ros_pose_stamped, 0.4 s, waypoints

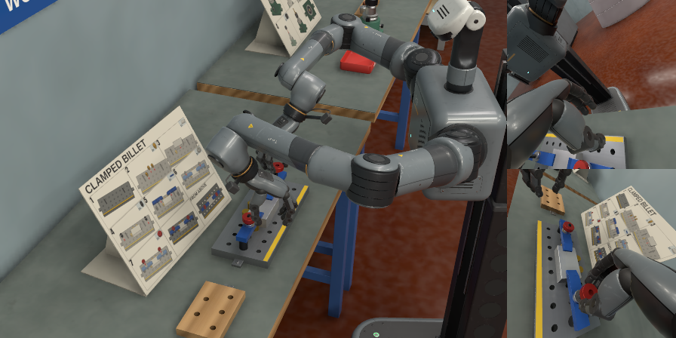R 484 -39 980, 1 -1 -100, 85 52 0, 27, tips 17 21 124, 25 64 125, 6 65 125, -14 58 121. L 494 225 1005, 1 0 -100, 98 19 1, 46, tips 17 -15 123, 26 -78 124, 6 -78 125, -15 -78 121. Camera 482 1518 2025, 3 -83 -56, -100 -4 -1
right_pose: {position: {x: 0.4841, y: -0.0390, z: 0.9804}, orientation: {x: 0.489, y: 0.872, z: 0.000, w: 0.005}}
right_gripper: {position: 0.0267}
right_thumb: {thumb_x: 0.0170, thumb_y: 0.0213, thumb_z: 0.1236}
right_index: {index_x: 0.0250, index_y: 0.0637, index_z: 0.1250}
right_middle: {middle_x: 0.0056, middle_y: 0.0654, middle_z: 0.1247}
right_ring: {ring_x: -0.0135, ring_y: 0.0578, ring_z: 0.1212}
left_pose: {position: {x: 0.4942, y: 0.2253, z: 1.0051}, orientation: {x: 0.638, y: 0.770, z: 0.002, w: 0.004}}
left_gripper: {position: 0.0462}
left_thumb: {thumb_x: 0.0169, thumb_y: -0.0154, thumb_z: 0.1232}
left_index: {index_x: 0.0264, index_y: -0.0780, index_z: 0.1244}
left_middle: {middle_x: 0.0056, middle_y: -0.0781, middle_z: 0.1247}
left_ring: {ring_x: -0.0154, ring_y: -0.0785, ring_z: 0.1214}

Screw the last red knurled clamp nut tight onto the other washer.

right_pose: {position: {x: 0.4871, y: -0.0365, z: 0.9744}, orientation: {x: 0.485, y: 0.874, z: -0.002, w: 0.001}}
right_gripper: {position: 0.0120}
right_thumb: {thumb_x: 0.0174, thumb_y: 0.0277, thumb_z: 0.1227}
right_index: {index_x: 0.0250, index_y: 0.0593, index_z: 0.1237}
right_middle: {middle_x: 0.0056, middle_y: 0.0613, middle_z: 0.1232}
right_ring: {ring_x: -0.0139, ring_y: 0.0579, ring_z: 0.1213}
left_pose: {position: {x: 0.4939, y: 0.2250, z: 1.0054}, orientation: {x: 0.637, y: 0.771, z: 0.003, w: 0.004}}
left_gripper: {position: 0.0463}
left_thumb: {thumb_x: 0.0169, thumb_y: -0.0155, thumb_z: 0.1232}
left_index: {index_x: 0.0266, index_y: -0.0784, index_z: 0.1244}
left_middle: {middle_x: 0.0056, middle_y: -0.0788, middle_z: 0.1244}
left_ring: {ring_x: -0.0154, ring_y: -0.0787, ring_z: 0.1214}
